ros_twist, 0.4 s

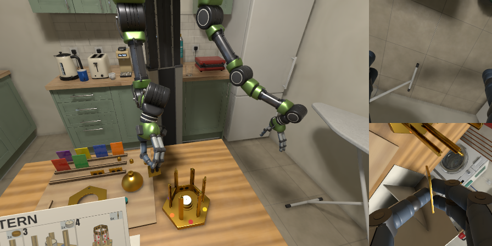R 646 -331 1054, 76 -13 -63, 58 58 58, 0, tips 0 -7 145, 12 7 146, -12 8 146. L 568 399 839, 0 0 -100, -100 0 0, 126, tips 0 75 145, 12 -74 147, -12 -74 147. Base. Camera 1056 -428 1484, -75 38 -54, 45 89 1

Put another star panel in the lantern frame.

right_twist: {linear: {x: 0.110, y: 0.044, z: 0.016}, angular: {x: -0.61, y: 1.02, z: 1.44}}
right_gripper: {position: 0.000}
right_thumb: {thumb_x: 0.000, thumb_y: 0.000, thumb_z: 0.000}
right_index: {index_x: 0.000, index_y: 0.000, index_z: 0.000}
right_middle: {middle_x: 0.000, middle_y: 0.000, middle_z: 0.000}
left_twist: {linear: {x: 0.000, y: 0.000, z: 0.000}, angular: {x: 0.00, y: 0.00, z: 0.00}}
left_gripper: {position: 0.126}
left_thumb: {thumb_x: 0.000, thumb_y: 0.000, thumb_z: 0.000}
left_index: {index_x: 0.000, index_y: 0.000, index_z: 0.000}
left_middle: {middle_x: 0.000, middle_y: 0.000, middle_z: 0.000}
cmd_vel: {linear: {x: 0.000, y: 0.000}, angular: {z: 0.000}}
